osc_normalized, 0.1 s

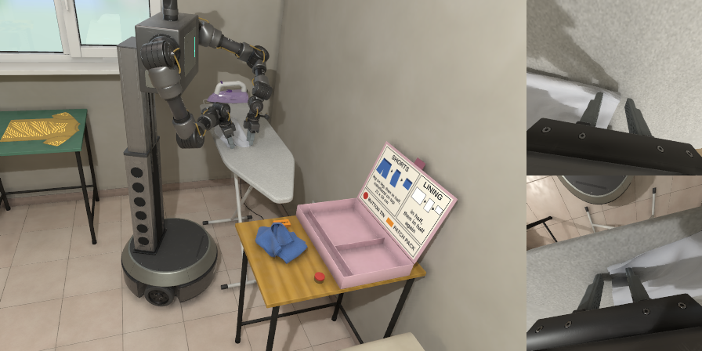R 319 123 95, 27 11 -96, -37 93 0, 40. L 416 154 112, -6 -3 -100, 37 -93 0, 40. Base. Camera 529 -1686 1049, -1 85 -53, 99 7 9

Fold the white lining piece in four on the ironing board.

[0.000, 0.000, 0.000, 0.000, 0.000, 0.000, 0.27, -0.002, -0.009, -0.031, 0.000, 0.000, 0.000, 0.28, 0.000, 0.000, 0.000]
